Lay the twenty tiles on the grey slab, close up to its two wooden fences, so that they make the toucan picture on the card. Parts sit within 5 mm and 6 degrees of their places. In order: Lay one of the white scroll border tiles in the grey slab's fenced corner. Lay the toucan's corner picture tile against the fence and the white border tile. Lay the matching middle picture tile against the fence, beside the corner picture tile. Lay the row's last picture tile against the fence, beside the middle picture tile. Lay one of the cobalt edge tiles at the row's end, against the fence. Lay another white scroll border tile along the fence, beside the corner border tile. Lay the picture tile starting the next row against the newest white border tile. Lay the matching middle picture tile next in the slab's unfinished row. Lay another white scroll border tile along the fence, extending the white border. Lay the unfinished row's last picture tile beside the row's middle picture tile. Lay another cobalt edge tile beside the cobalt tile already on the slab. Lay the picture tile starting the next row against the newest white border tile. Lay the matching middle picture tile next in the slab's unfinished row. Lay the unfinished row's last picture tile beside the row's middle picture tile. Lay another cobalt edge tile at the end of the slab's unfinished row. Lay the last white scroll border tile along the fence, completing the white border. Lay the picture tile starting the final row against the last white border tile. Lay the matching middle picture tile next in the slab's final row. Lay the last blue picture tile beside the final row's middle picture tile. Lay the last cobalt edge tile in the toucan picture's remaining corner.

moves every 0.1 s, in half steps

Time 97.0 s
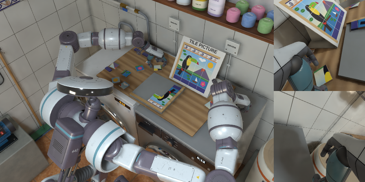C547 R608794472500600500599500512037t523518642i523597643m509554593e559759357 L509819605502600500400502502042t522485649i522399650m508446592e369755601

L500526500
L500522500
hold
L500508500t498500500
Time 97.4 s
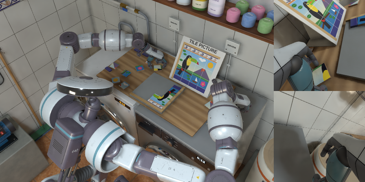C547 R608794472500600500599500512037t523518642i523597643m509554593e559758357 L509822605501600500400501502042t521485649i522399650m508446592e369757601

hold
hold
L500520502500500500500t500499497i500502497
L500530502t502495491i501505492e500502500
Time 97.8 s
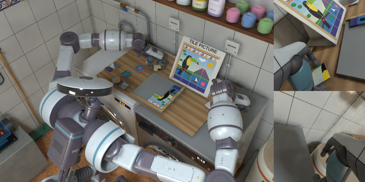C547 R607794471500600500599500512037t523518642i523597643m509554593e559759357 L509823605500600501400500502041t521485647i522401648m508446592e370757601

L500540502t502495491i501504492e498508500
L504542501t503494491i500500498
L502538500t503494492i499497504
L500538498t502494495
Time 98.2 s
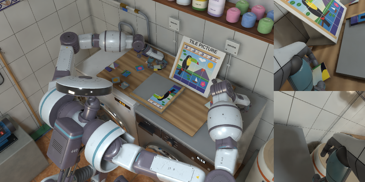C547 R607794471500600500599500512037t523518642i523597643m509554593e558758357 L510825605503600501400503501031t524477635i523407642m508446592e370758601

L496538499t500497502i500501499
L498540498t500495503i501506497m500500497
Lt500499503i501503498m500500496
Lt500497501
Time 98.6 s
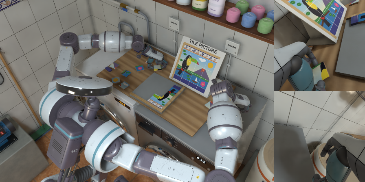C547 R607794471500600500599500512037t523518642i523597643m509554593e558758357 L510825605504600501400504501031t524477636i524406639m508446590e369758601

Lt500496500i501505499m500500498
L498536498t500495499i501506499m500500498
L500540498
L500540498t500493499i501508499m500500498
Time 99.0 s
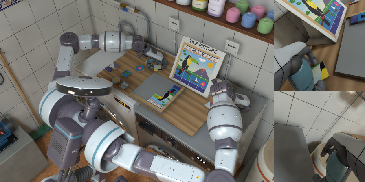C547 R607794471500600500599500512037t523518642i523597643m509554593e558758357 L510826605503600501400503501031t524477635i524406637m508446587e370758601

hold
Lt500492499i501509499
hold
Lt501491498i502510498m500500499
L495532497
